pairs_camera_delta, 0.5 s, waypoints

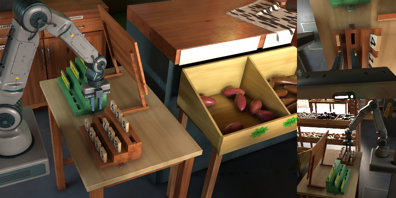R -226 34 1544, -7 81 58, 89 -21 41, 22. Base. Camera 1103, 7 -81 -58

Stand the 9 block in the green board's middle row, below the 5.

position x=+13 y=+113 z=-54 rotation rx=-0.1 ry=+0.0 rz=-0.1 | base forward=+0 left=+0 turn_left=+0.0
